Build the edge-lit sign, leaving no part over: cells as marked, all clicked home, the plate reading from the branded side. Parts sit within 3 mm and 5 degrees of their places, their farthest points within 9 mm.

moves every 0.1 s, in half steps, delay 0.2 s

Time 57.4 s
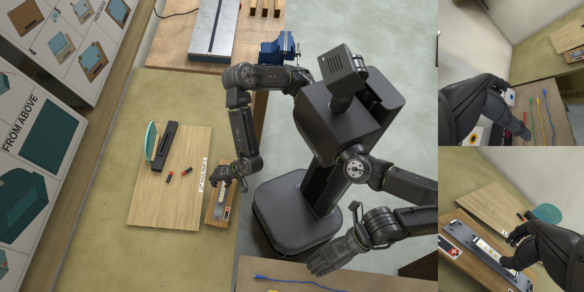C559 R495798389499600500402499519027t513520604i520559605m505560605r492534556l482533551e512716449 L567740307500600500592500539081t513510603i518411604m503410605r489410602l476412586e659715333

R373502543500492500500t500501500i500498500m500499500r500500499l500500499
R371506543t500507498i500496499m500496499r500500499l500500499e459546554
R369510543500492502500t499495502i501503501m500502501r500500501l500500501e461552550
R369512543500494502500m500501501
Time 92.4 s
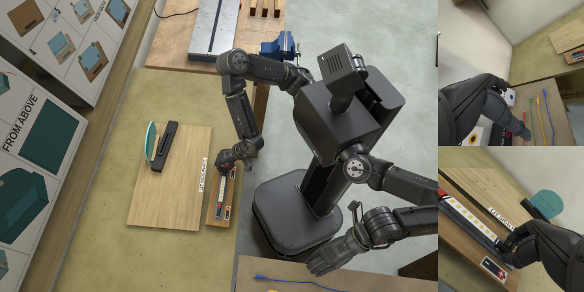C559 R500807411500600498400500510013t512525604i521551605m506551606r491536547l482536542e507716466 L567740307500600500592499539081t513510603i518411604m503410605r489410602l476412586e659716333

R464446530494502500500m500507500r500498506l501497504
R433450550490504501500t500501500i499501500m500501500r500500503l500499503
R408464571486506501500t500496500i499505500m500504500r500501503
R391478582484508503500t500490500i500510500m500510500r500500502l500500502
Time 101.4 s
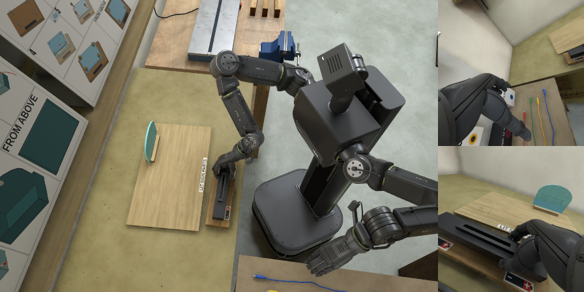C559 R499805401493589455401500515037t512515604i519564606m505564605r492535548l482534543e500728476 L567740307500600500592500539081t513510603i518411604m503410605r489410602l476412586e659716333

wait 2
Rt502522494i500488497m500489497r500501500l500501500
R502504502t503532489i499483495m499484495
R502510502t503533489m499483495
R502516502t503534488i498481496m499482495r499501499
R502520502
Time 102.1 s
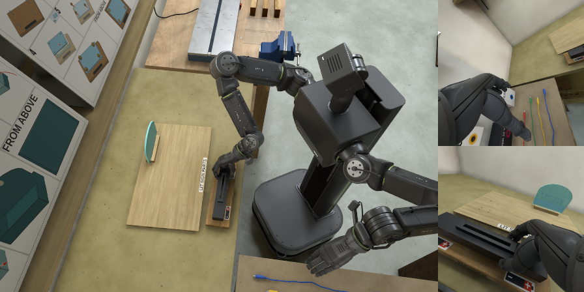C559 R499806401493589455401500515036t513515604i520564605m506564605r492535548l482535543e500729476 L567740308500600500592500539081t513510603i518411604m503410605r489410602l476412586e659716333

R500524502
R500524502
hold
hold
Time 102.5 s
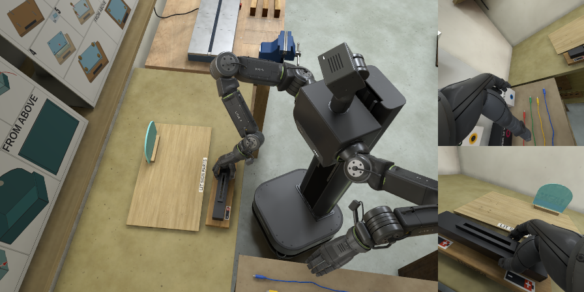C559 R499807402492589455401499515036t514516604i521564605m506564605r491536547l482535543e499730476 L567739308500600500592500539081t513510603i518411604m503410605r489410602l476412586e659715332

hold
R500510500t501526492i498486497m499486496
R500502500t500509498i499495499m500495499
R500500500t500499500i500501500m500501500
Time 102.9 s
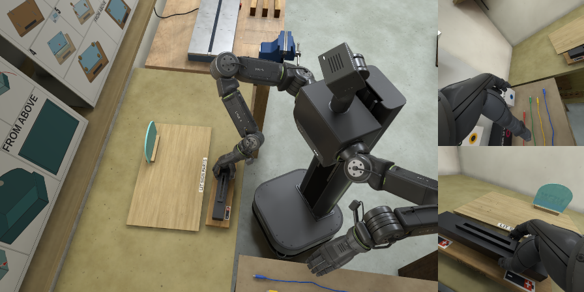C559 R499807402492589455401499515036t514516604i521564606m506564605r491536547l482535543e499730476 L568740308500600500592500539081t513510603i518411604m503410605r489410602l476412586e659716332

R500498500t500499500i500501500
R502496500t500499500i500502500m500502500
R502490500t500499500i500502500m500502500e504488496
R502474502t500494500i500505500m500506500r500499501l500500501
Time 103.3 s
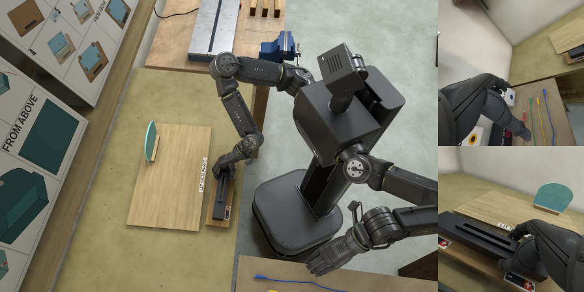C559 R499807401493589455401500515040t514513604i521566605m506566605r491536547l482535543e499730476 L567740307500600500592499539081t513510603i518411604m503410605r489410602l476412586e659716332

R498454504502500500500t500493500i499506500m499506500l500500502
R483432511506500500500t499495500i499503500m499503500r500498505l501498504
R463418520514500499500t499505500i499496500m499496500r500499508l501498506e526442543
R434422532524498497500t499512500i500489500m500490500e529442550
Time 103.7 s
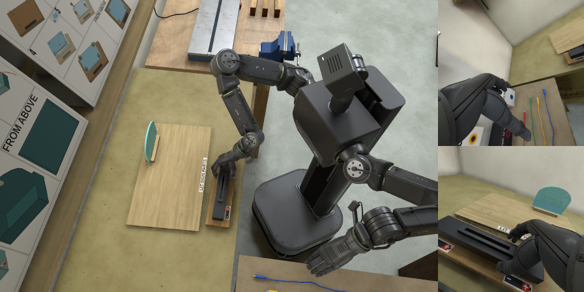C559 R499802401493589456401500515051t514508604i520571605m506572605r491535548l481535544e500727477 L567740307500600500592499540081t513510603i518411604m503410605r489410602l476412586e659716333

R412434541532498496500t499513500i500488500m500488500
R395448548538498494500t500503500i500499500m500498500
R385456552542498494500t501513497i499494498m500494498r500500499l500500499
R381460554544498494500t500502500i500497500m500496500r500499500l501500500
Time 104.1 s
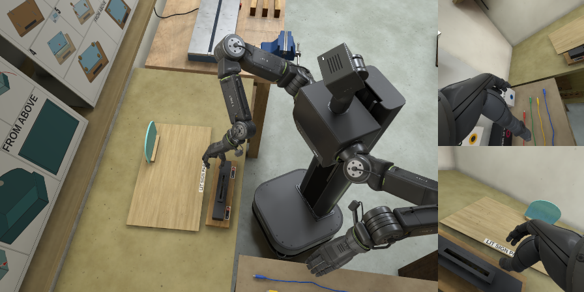C559 R488790407495595469401499514030t512518604i520561606m505561605r491534555l482533550e505718484 L567740308500600500592500539081t513510603i518411604m503410605r489410602l476412586e659716333

R381460556544496494500t500505499i500495499m500496499
R381462556544496496500t501514496i499490498m500491498r500500498l500500499e501494482
R381462556546496497500t500500501i500499500m500499500r501500500l500500501e498498468
R381464556546498497500t501508498i500496499m500495499r500501499l500500499e494504456
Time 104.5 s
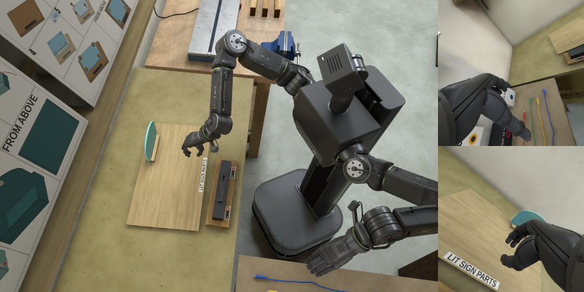C559 R468784416500600494401500512022t513524603i520557605m505558604r491533555l482533550e506716487 L567740307500600500592500539081t513510603i518411604m503410605r489410602l476412586e659716333

R381464556546498497500t499490503i501505502m500504502r500500501l500500501e491512447
R381466556546498497500e487520439
R381468556546496499500i500504501e486530431
R383470554546496499500e484542423
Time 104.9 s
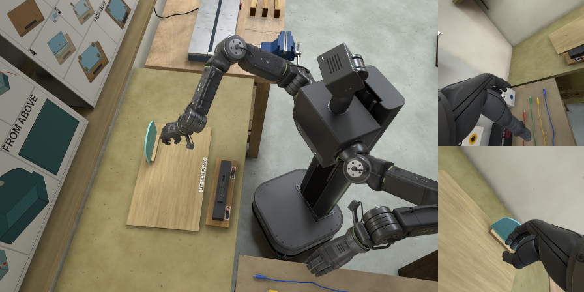C559 R448777426503598519401501511016t513527603i520555605m505555604r492534555l482533550e506716482 L567740308500600500592500539081t513510603i518411604m503410605r489410602l476412586e659716333

R391478550542496498500t500499500e485552417
R418496540532498500500e484554431
R448514527522498501500
R475520515
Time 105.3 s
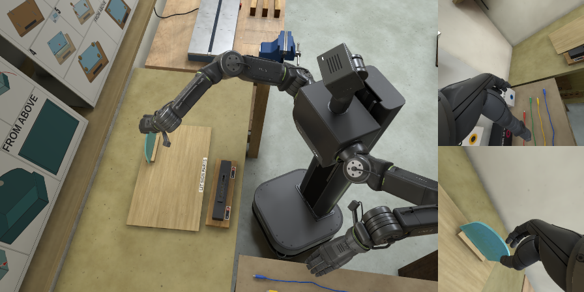C559 R428773435505590543400501509024t512521605i520558605m505558605r492534555l482533550e503722470 L567740307500600500592500540081t513510603i518411604m503410605r489410602l476412586e659716333

R492516508506500502500
hold
hold
hold
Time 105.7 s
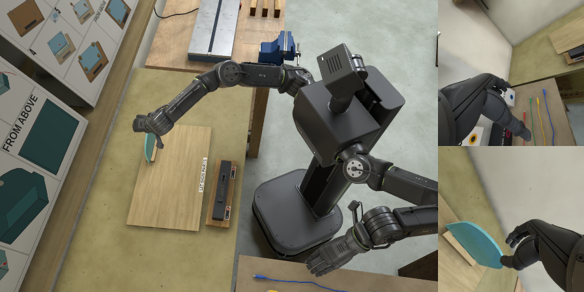C559 R423775438505587549400500509024t512521605i520558605m505558605r492534555l482533550e502727465 L567740308500600500592500539081t513510603i518411604m503410605r489410602l476412586e659716333

hold
hold
R502516504
R502530504
R502546504
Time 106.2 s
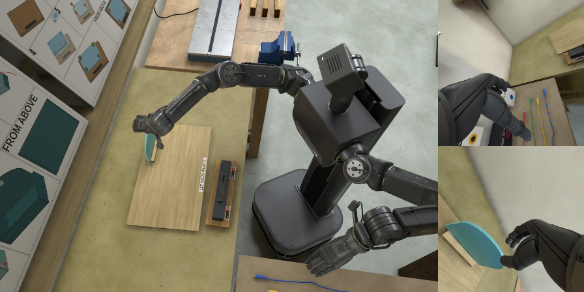C559 R423775438504587550400500509024t512521605i520558605m505558605r492534555l482533550e502728464 L567740307500600500592500539081t513510603i518411604m503410605r489410602l476412586e659716333

R502550504t500503500i500498500m500497500
R502540504t500506500i500495500m500495500
R502528504m500495500
Rt500505500i500495500m500495500
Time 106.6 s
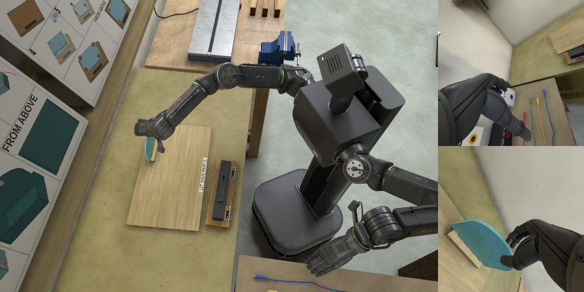C559 R423783438504587550400500509022t512522605i520557605m505556605r492534555l482533550e501730465 L567740307500600500592500539081t513510603i518411604m503410605r489410602l476412586e659716333

R502506502t500505500i500495500m500495500
Rt500505500i500495500m500495500
Rt500505500i500495500m500494500
Rt500505500i500495500m500494500
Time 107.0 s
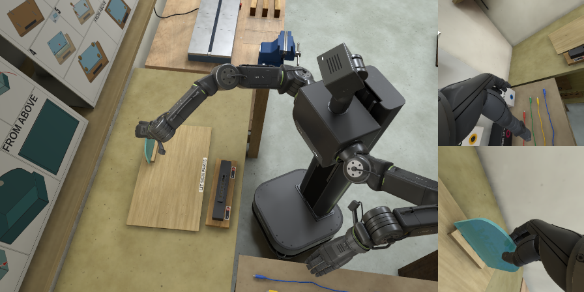C559 R423785438504587550400500509011t513528605i520551605m505551606r492534555l482533550e500732465 L567740308500600500592500539081t513510603i518411604m503410605r489410602l476412586e659716333

Rt500501500i500495500m500499500
Rt500503499i500495500m500498499
Rt501510496i499497498m500495497l501500499
Rt502517494i498495497m499492496r500500498l501500498
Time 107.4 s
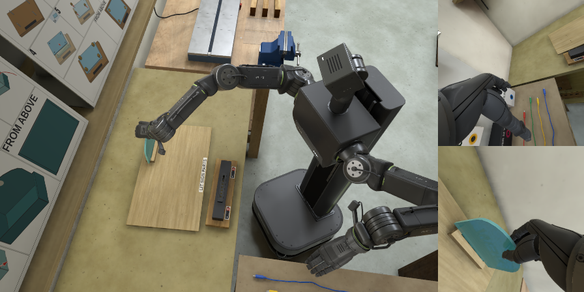C559 R423785438504587550400500509004t512530605i520546606m505547606r492534555l482533550e500732465 L567740307500600500592500539081t513510603i518411604m503410605r489410602l476412586e659716333

Rt503521491i498492495m499490495
Rt502520492i498492496r500500497l501500498
Rl500500498
R502486502t502518493r500500498
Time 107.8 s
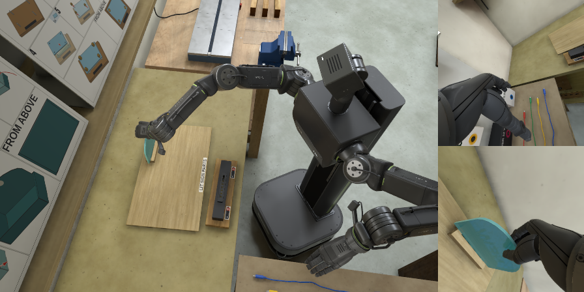C559 R423786438504587550400500509001t513532604i520546605m506546606r492534554l482533548e500732465 L567740307500600500592499539081t513510603i518411604m503410605r489410602l476412586e659716333

R502464502r500500498l500500498
R514444495500486500500e511460515
R539434482502460500500r500500498l501501498e519430547
R566440468502434500500
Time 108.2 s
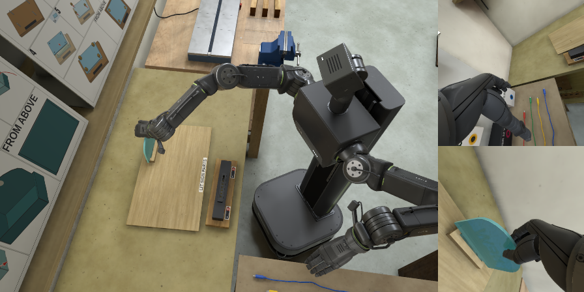C559 R423783438504587549400500508001t513532605i520546605m506546606r492533551l482533546e500731465 L567740307500600500592499539081t513510603i518411604m503410605r489410602l476412586e659716333

R584456457500412500500r500501498l500501498e520438607
R595472451498400498500e511474623
R597482447498394498500e507500621
R597486449498394498500
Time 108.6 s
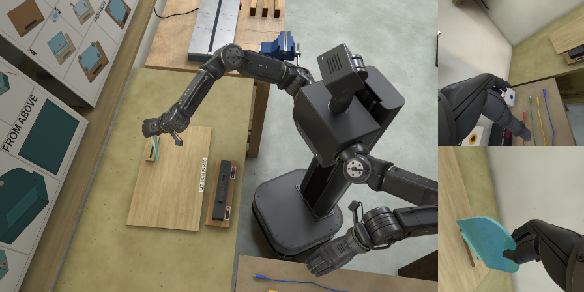C559 R433774432485586548404500471001t513532605i520546605m506546606r492534549l482534544e504719476 L567740307500600500592500539081t513510603i518411604m503410605r489410602l476412586e659716333

R597486449498392500500r500501499l500501499
R597488449500392500500
R597488449500392500500e510518565
R595488451500392498500e507520550
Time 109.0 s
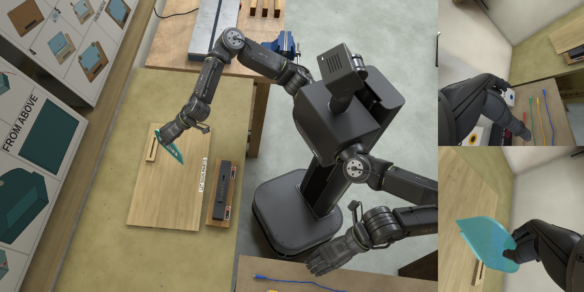C559 R448772422460586531439500421001t513532605i520546605m506546606r492535548l482535543e505720495 L567740308500600500592499539081t513510603i518411604m503410605r489410602l476412586e659716333

R593488451498392498500r499501499e502526538
R591488451498392498500
R589488451496392500500
R587488449498392500500
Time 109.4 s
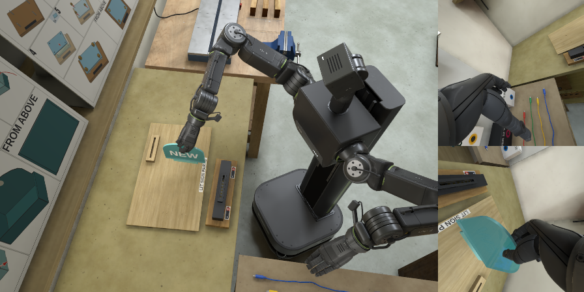C559 R463770413450587503496502400001t513532605i520546605m506546606r491536547l482535543e507723504 L567740308500600500592499539081t513510603i518411604m503410605r489410602l476412586e659716333

R587488449498392498500
R587488447498392498500e467552450
R587490447498390498500e468544432
R585490447498392498500e469536412
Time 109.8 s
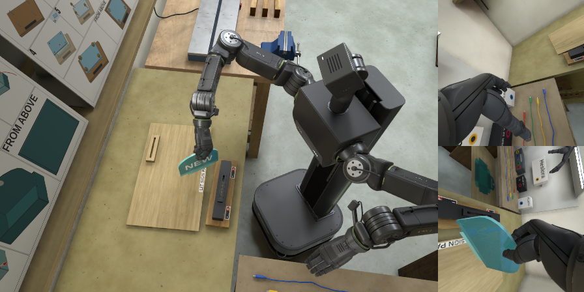C559 R478769403458587474555502416001t513532605i520546605m506546606r491536547l482535543e504731504 L567740308500600500592500539081t513510603i518411604m503410605r489410602l476412586e659716333

R583494446498394498500e473530400
R573504454498408498500e481520405
R554518467498432498500e488518425
R533524482498460498500e493516452
